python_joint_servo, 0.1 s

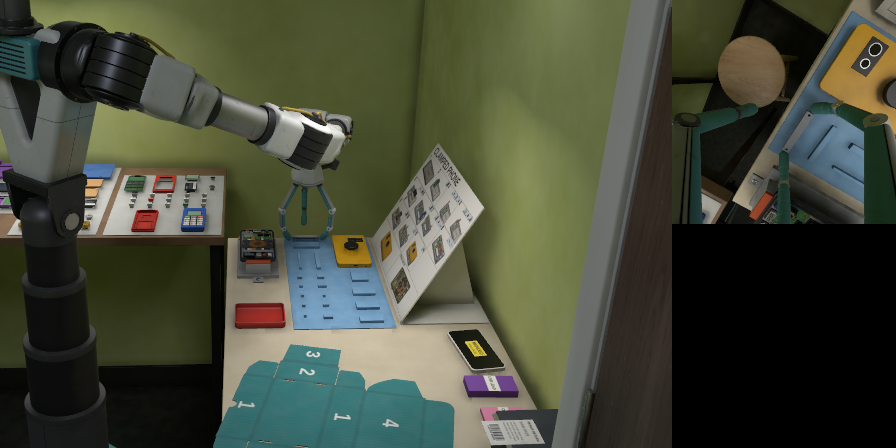R joints 62 26 -71 55 -113 73 -13, 667 -130 822, 10 8 -99, -76 -64 -13, 82, tips 0 -47 200, 42 24 200, -42 24 200. Torso joints 460. Base. Camera -912 -1261 1677, 77 50 -39, 56 -82 4
arm.servo_j([1.076, 0.450, -1.239, 0.959, -1.969, 1.270, -0.232])
arm.gripper.move(0.082)
arm.move_thumb(0.000, -0.047, 0.200)
arm.move_index(0.042, 0.024, 0.200)
arm.move_middle(-0.042, 0.024, 0.200)
torso.move(0.460)
base.move(0.000, 0.000, 0.000)

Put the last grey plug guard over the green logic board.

arm.gripper.move(0.077)
arm.move_thumb(0.000, -0.046, 0.200)
arm.move_index(0.039, 0.022, 0.200)
arm.move_middle(-0.039, 0.023, 0.200)
